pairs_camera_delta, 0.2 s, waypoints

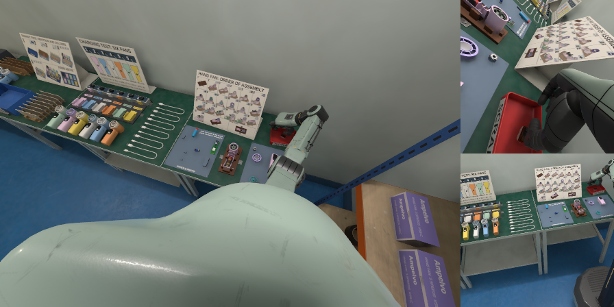R 290 -129 974, 11 33 94, -85 -46 27, 18, tips 22 30 129, 23 82 130, 8 53 89, -13 48 79. Base. Head 19 60. Camera 1649, 0 -50 -87

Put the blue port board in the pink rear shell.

position x=-46 y=+5 z=-6 rotation rx=-0.2 ry=-1.7 rz=-1.9 grip=-1 thumb thumb_x=+0 thumb_y=+0 thumb_z=+0 index index_x=+0 index_y=+1 index_z=+0 middle middle_x=+0 middle_y=+0 middle_z=+0 ring ring_x=+0 ring_y=+0 ring_z=+0 | base forward=+0 left=+0 turn_left=+0.0 | head pan=-0.2 tilt=+0.0
